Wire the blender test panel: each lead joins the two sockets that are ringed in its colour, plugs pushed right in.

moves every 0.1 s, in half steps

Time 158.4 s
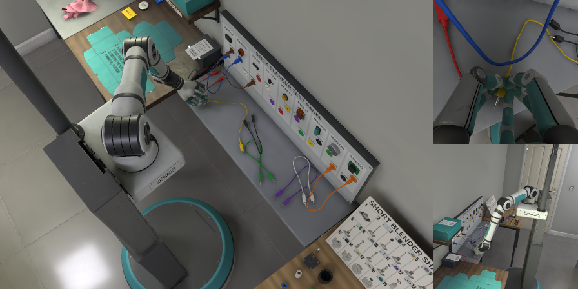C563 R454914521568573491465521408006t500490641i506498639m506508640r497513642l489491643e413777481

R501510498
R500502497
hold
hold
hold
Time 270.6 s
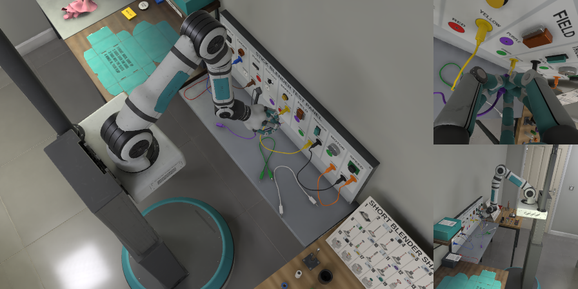C563 R529860455575566507516492402006t500490641i506498639m506508640r496513643l489491643e474717443

R521504497489470504500
R523512501492476504500
R526520506494482500500l523515480
R527528512497488500500
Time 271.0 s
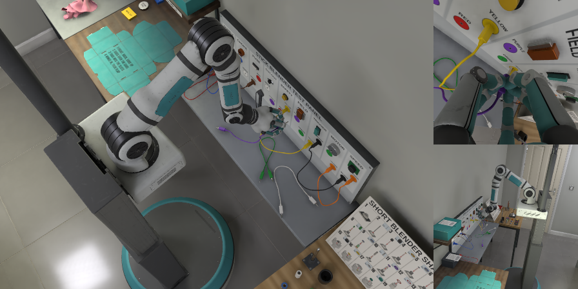C563 R534863456571568516534486407006t500490641i506498639m506508640r497513643l489491643e478719438

R525534513
R521530512
R515520510500500500500
R506510505r509476481
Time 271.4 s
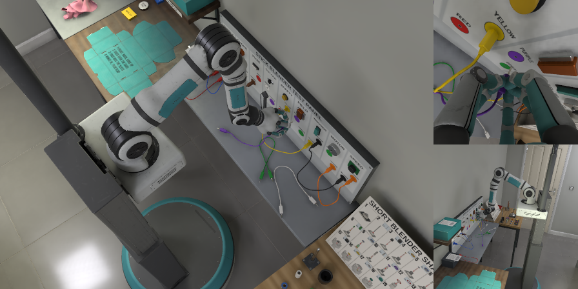C563 R539870459571569517537485408006t500490641i506498639m506508640r497513643l489491643e482726439

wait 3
R500498497
hold
hold
R504498501503500497500
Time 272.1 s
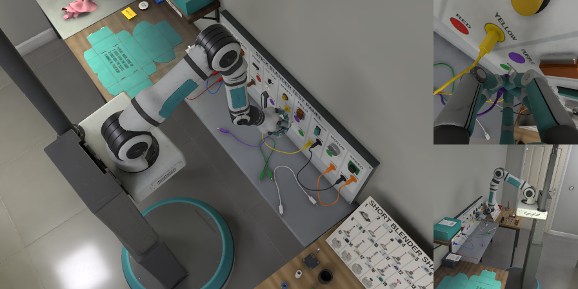C563 R539870459571569517537485408006t500490641i506498639m506508640r496513643l489491643e482726439

R510498503504502495500
R512498505504502495500
R510498506
R509498505
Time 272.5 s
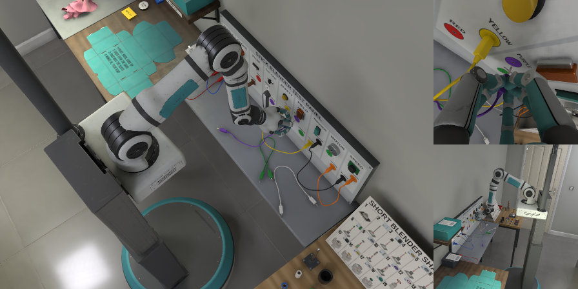C563 R542870460573566518535486407006t500490641i506498639m506508640r496513643l489491643e482728440

R509498505l522516480
R509498505
R507498504
R504498501
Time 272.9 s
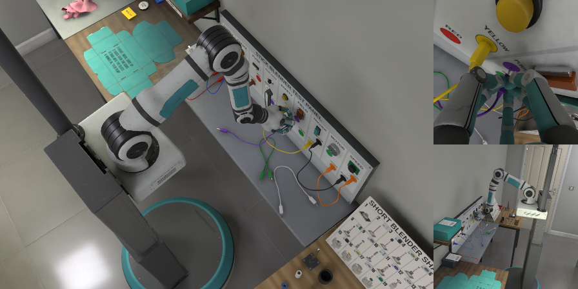C563 R543870462573566518535486407006t500490641i506498639m506508640r496513643l489491643e482728440

hold
Rr509475481
hold
Rt500515489i481506483m486481482r510473478l525517477
R503498500t500523481i471509470m481473468r516466463l534520463
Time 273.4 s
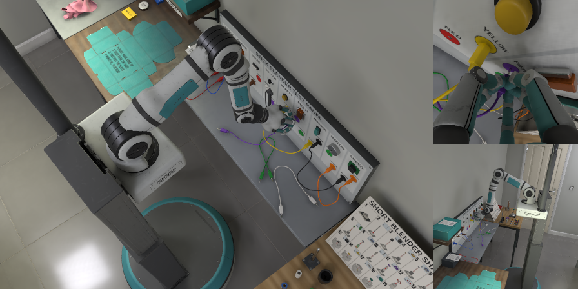C563 R544870462573566518535486408006t500490641i506498639m506508640r497513643l489491643e482728440

R507498504t500524479i470510468m480473466r517465461l534521460
R512500507m480472466r519466461l535519461
R515498510
R519498511
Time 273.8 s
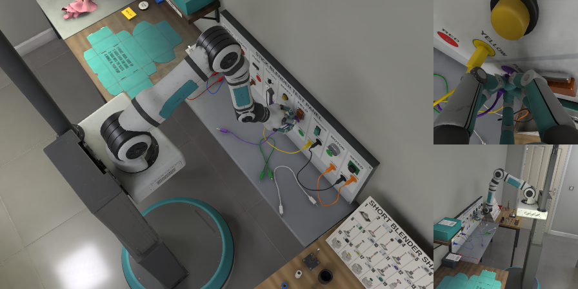C563 R545870463573566518535486407005t500491640i505499638m505508640r497513642l489491642e482729440

R516500509
R518498510t500523480l534520461
R519498511
R519500511501500498500m481472467
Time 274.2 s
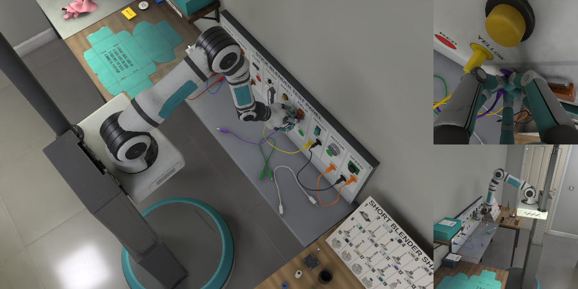C563 R546870464572567517535486407005t500491640i504499638m505508639r497513642l489491642e482729440

hold
R512500505
R501500498
R497500495
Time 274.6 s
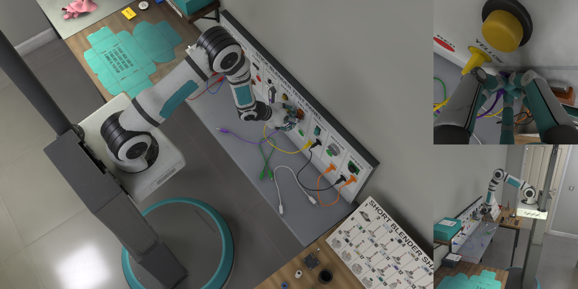C563 R547870464573566518535486407005t500491640i504499638m505508640r497513642l490491642e483729440

hold
hold
Rt500521482i473508472m481474470r518468464l533518465
Rt500509493i487504488m490485486r510480482l520512482
Rt500489503i511496504m504505502r496501499l497503499
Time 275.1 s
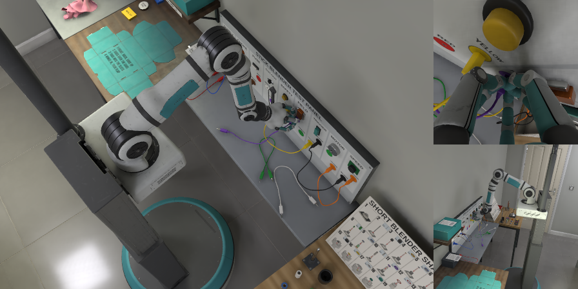C563 R547870464573566518535486407005t500491640i505499638m505508640r497513642l490490642e483729440

Rt500480506i523492508m512516507r487512504l483498504
R497498497t500481506i523493508r487512504l483498504
Ri524493508r488511504l484499504
Ri523493507r494504502l493501502
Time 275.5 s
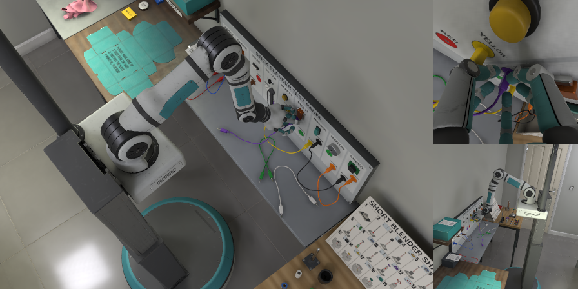C563 R545871463572567518535486407040t500471646i516495642m516522646r485524646l474489646e483729440

Ri524493507
Ri525492506
R507492504i526492506
R503490503i527491506
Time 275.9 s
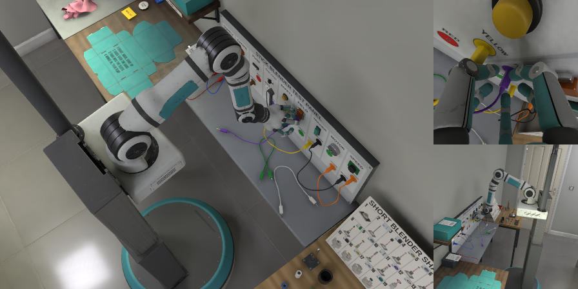C563 R545871463573566518535487407044t500470646i522493644m517523646r482525647l471490647e483729440

R494482500i526491506
R484472497i525491506
R470460493
R456456487503502503500
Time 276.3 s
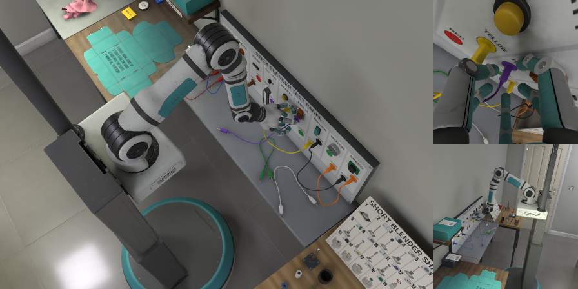C563 R541866462573566518535486407044t500470647i542486650m517523646r482525647l471490647e480724440

R453456481509502505500i503499500
R458464478516500506500i486505498
R471476478522500508500i482506497
R483488480528500510500i485505497
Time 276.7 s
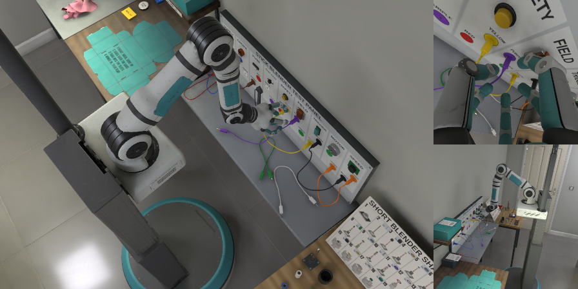C563 R532859458570567525535498406044t500470647i537488649m517523646r482525647l471490647e478716435

R487494484531500513500
R488496487529496512500
R485498490522488508500
R481500495515478507500
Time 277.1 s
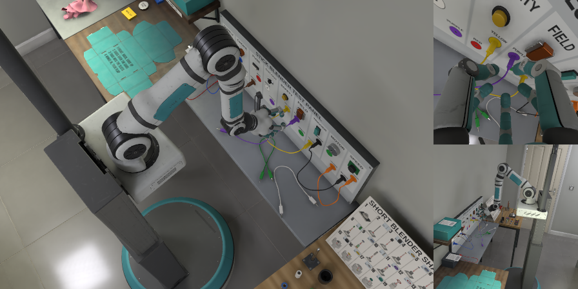C563 R529858456563566540538520409044t500470647i529490647m517523646r482525647l471490647e482715427

R480498502507472504500
R478498505503466503500
R475500508502464501500i499500500
R475500508500464500500
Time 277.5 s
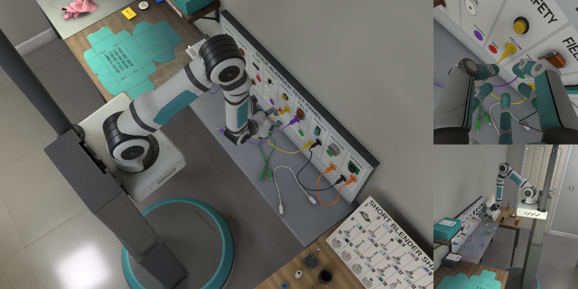C563 R524858458550566556557524421044t500470647i529490647m517523646r482525647l471490647e485715420

R475500508500464500500
R478498508500462500500
R478500508500462500500
R475500508502464501500
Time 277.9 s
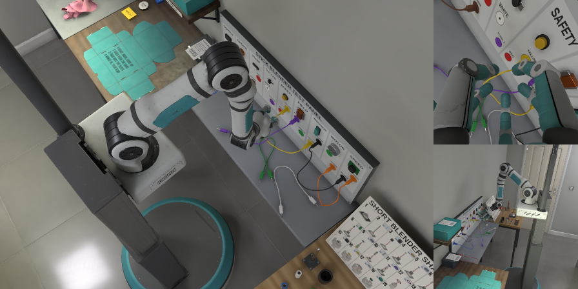C563 R518858460533566567576523440044t500470647i529490647m517523646r482525647l471490647e487716415

R475500508502464501500
R477500509500462500500
R477500509500462500500
R475498511502464501500
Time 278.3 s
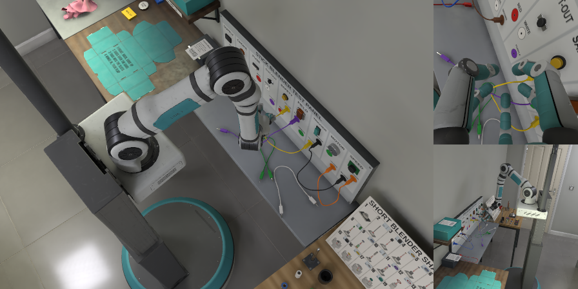C563 R513859463514566574590523463044t500470647i529490647m517523646r482525647l471490647e489717412

R475498511500464500500
R474500509500464500500
R473500511500464500500
R468500513501464498500
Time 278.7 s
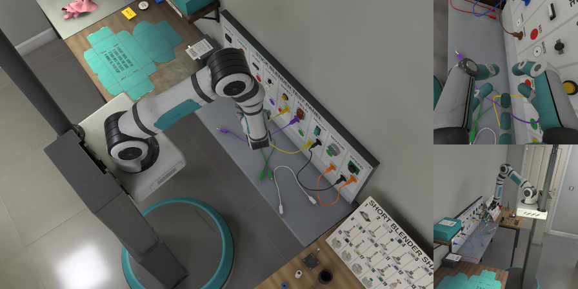C563 R507859465494566575596523488044t500470647i528490647m517523646r482525647l471490647e490718412

R464500514502462501500
R462500515502462501500
R462500515500464500500
R462500515500464500500
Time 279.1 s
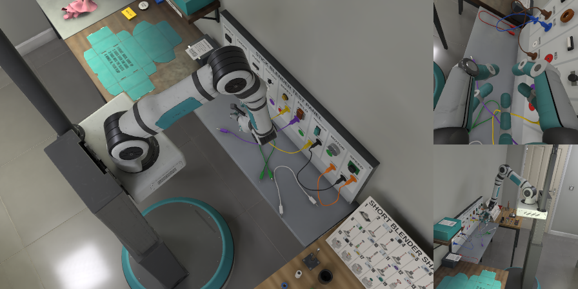C563 R499859468473565571596523515044t500470647i528490647m517523646r482525647l471490647e490720416

R462500515500464500500
R462500515500464500500
R462504515500464500500
R463514516500464500500
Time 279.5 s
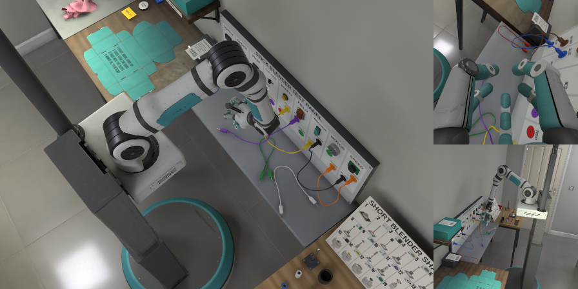C563 R491860471457566562590523537044t500470647i528490647m517523646r482525647l471490647e489722422

R470530517498464499500
R479550516498464496500
R484570516497464495500
R488584514495466493500
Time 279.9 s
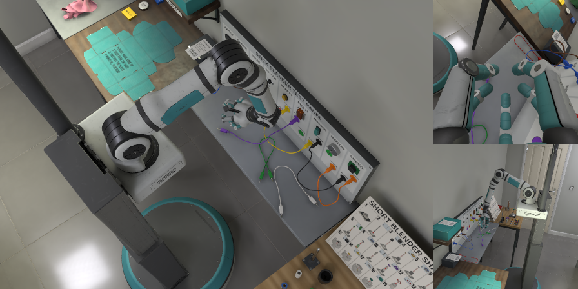C563 R485868475443567548577522560044t500470647i528490647m517523646r482525647l471490647e490733431

R490592512496466492500
R490592512496468492500
R490590512495472493500
R489584509497478495500
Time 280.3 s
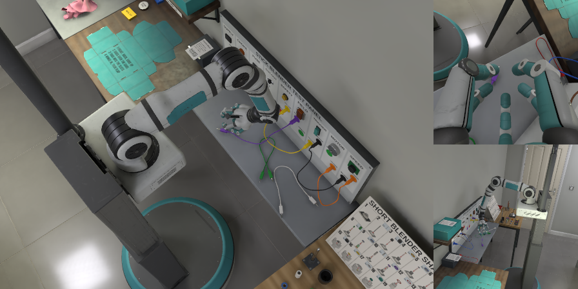C563 R483891478436572528559522578044t500470647i528490647m517523646r482525647l471490647e490752439

R489574507498486496500
R489562504500494497500
R490546502
R494528500
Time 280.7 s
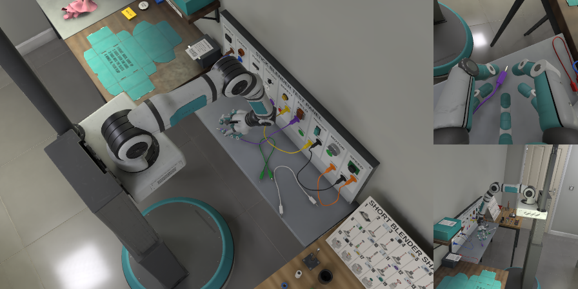C563 R480904479435573523554522582044t500470647i528490647m517523646r482525647l471490647e488765442

R497512500
hold
hold
R493504502
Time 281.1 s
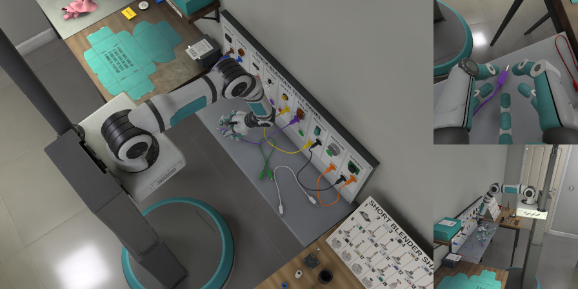C563 R480907479436573524554521581044t500470647i528490647m517523646r482525647l471490647e488767443

R488512505
R484518510
R481522513
R484524510
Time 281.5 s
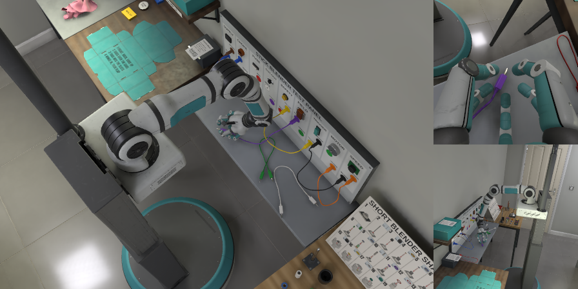C563 R477911482436573524554521581044t500470647i528490647m517523646r482525647l471490647e486770445

R489522504
R494516500
R497512500
hold
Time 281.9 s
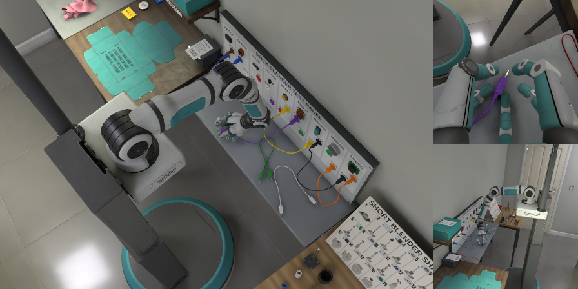C563 R475915482436573524554521581044t500470647i528490647m517523646r482525647l471490647e485775445

hold
R498500499
Rl499501500
R498500499500498500500t500502500i498501499m499499500r500499500l501502500
R500504497t500505500i494502499m497496500r502497500l504502500
R500506497500496500500t500508500i491503500m495493500r504494500l507503500
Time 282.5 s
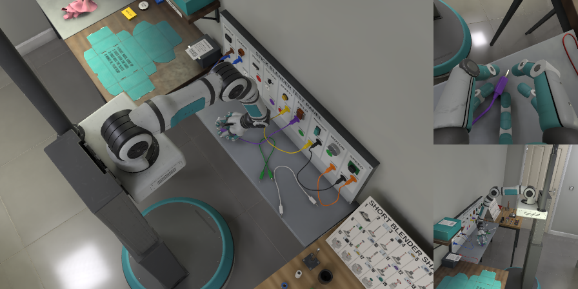C563 R476916483436573523553521582040t500472647i527491646m517523647r484522646l474491646e485775445

Rt500510500i491503500r505493501l508503501
R497502497t500506497i492503496m494492496r504493497l508503497
Rt500514492i481506488m487483488r511483489l519507489
Rt500520486i473509479m482476479r517475478l528511478
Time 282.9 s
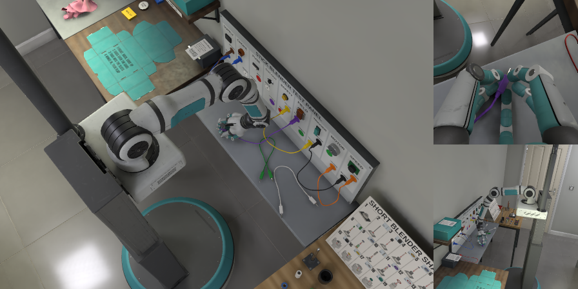C563 R475916483436573522552521583017t500483643i514495642m509512643r492516644l484492644e485776445

Rt500518488i476508482m485479481r515475479l526512479
Rt500513492i483506487m488484485r511478482l522514481
Rt500511493m489484486r510479483l522514482
hold
